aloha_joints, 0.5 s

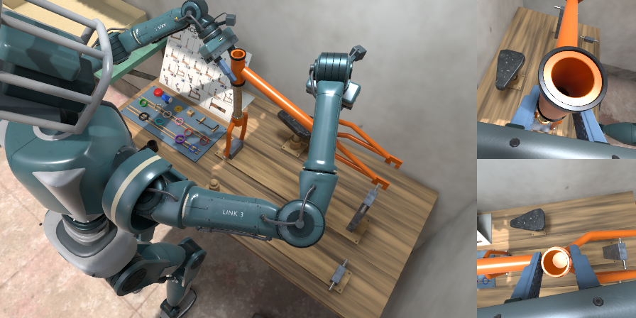R joints 108 70 -78 94 -91 91 19, 514 -398 485, 50 5 -87, 11 -99 0, 37. L joints 80 11 -56 78 -87 78 -26, 511 -97 422, 1 -71 -70, -100 -2 1, 42. Torso joints 399. Base. Camera -114 -582 1106, 45 35 -82, 61 -79 0
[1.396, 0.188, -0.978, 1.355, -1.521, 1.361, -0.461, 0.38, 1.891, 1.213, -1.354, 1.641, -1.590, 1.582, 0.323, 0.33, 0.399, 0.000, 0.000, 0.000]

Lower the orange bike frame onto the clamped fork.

[1.243, 0.234, -1.045, 1.421, -1.596, 1.244, -0.505, 0.18, 1.727, 1.317, -1.399, 1.782, -1.653, 1.389, 0.372, 0.18, 0.400, 0.000, 0.000, 0.000]
